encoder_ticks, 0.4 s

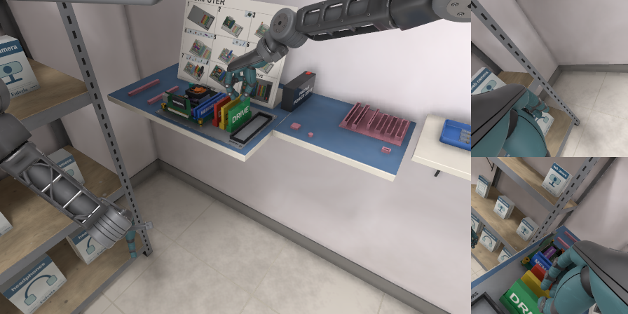R joints 28 64 -69 114 82 -35 -45, 353 -168 978, 1 7 -100, 21 98 7, 8, tips 18 36 123, 23 61 125, 6 57 122, -10 43 56. L joints -9 7 -83 44 -48 -63 145, 75 111 632, -1 0 -100, -88 -48 1, 96, tips 15 12 123, 21 -106 124, 4 -106 125, -13 -107 122. Torso joints 577. Camera -371 -267 1364, 76 11 -64, 15 -99 0
2372,2776,1265,3348,2978,1652,1533,8,18,36,123,23,61,125,6,57,122,-10,43,56,1949,2130,1109,2550,1506,1333,3698,96,15,12,123,21,-106,124,4,-106,125,-13,-107,122,577

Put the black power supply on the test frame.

2374,2781,1267,3355,2978,1648,1538,14,16,32,124,23,61,126,6,62,125,-10,41,65,1949,2130,1109,2549,1506,1333,3698,96,15,12,123,21,-106,124,4,-106,125,-13,-107,122,577
